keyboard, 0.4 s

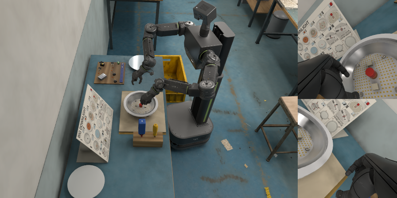R -26 1313 1363, -1 100 -1, -95 -1 -31, 21, tips 13 16 104, 13 64 105, 5 37 62, -9 34 55, -18 33 50. L 43 1297 1154, 0 100 0, 95 0 31, 22, tips 13 -15 104, 13 -63 105, 5 -36 62, -8 -34 55, -18 -32 50. Base. Camera 1410, 4 74 68, 100 -5 0

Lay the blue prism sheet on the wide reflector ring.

R> d5 f12 w93 e3 x1 thumb 0 1 0 middle 0 0 -1 L> a8 f4 w93 e3 x1 thumb 0 -1 0 index 0 1 0 ring 0 -1 0 little 0 -1 0
